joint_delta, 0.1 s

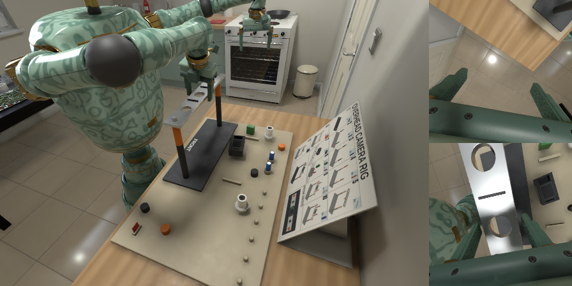R joints 109 10 -96 103 -95 89 -26, 344 55 274, -14 16 -98, 99 1 -14, 69. L joints 112 71 -94 95 142 -132 3, 435 452 323, -1 7 -100, -94 -35 -1, 110. Torso joints 398. Base. Camera 677 -558 632, -33 69 -64, 92 38 -5

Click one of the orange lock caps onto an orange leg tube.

R519504513494515519486500 L500500500501500500501500 B500500500
